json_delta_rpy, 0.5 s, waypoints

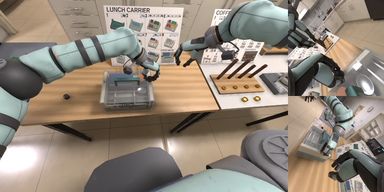R 450 -281 212, 0 0 -100, 67 74 0, 13, tips 12 26 104, 18 52 105, 3 52 105. L 474 -164 123, 1 -1 -100, 17 99 -1, 18, tips 13 -23 104, 18 -54 105, 3 -53 105. Base. Camera 180 -24 509, 47 -19 -86, -28 -96 6

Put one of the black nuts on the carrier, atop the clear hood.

{"right": {"position": {"x": 0.2, "y": -0.3, "z": -0.2}, "rotation": {"roll": 0.0, "pitch": 0.0, "yaw": -0.1}, "thumb": {"thumb_x": 0.1, "thumb_y": 0.0, "thumb_z": 0.0}, "index": {"index_x": 0.0, "index_y": -0.3, "index_z": 0.0}, "middle": {"middle_x": 0.0, "middle_y": -0.4, "middle_z": 0.0}}, "left": {"position": {"x": 0.4, "y": -0.9, "z": -0.6}, "grip": 0.28, "thumb": {"thumb_x": 0.0, "thumb_y": 1.4, "thumb_z": 0.1}, "index": {"index_x": 0.2, "index_y": -1.7, "index_z": -0.1}, "middle": {"middle_x": 0.2, "middle_y": -1.7, "middle_z": 0.1}}}
